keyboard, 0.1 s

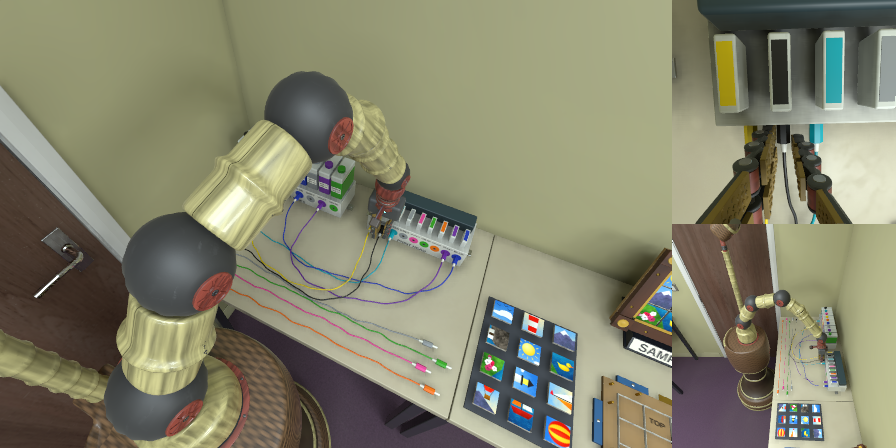R 160 832 593, 4 100 9, 90 0 -43, 16. Base. Camera 1708, 2 80 60, 100 -2 0

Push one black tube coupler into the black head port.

> z9
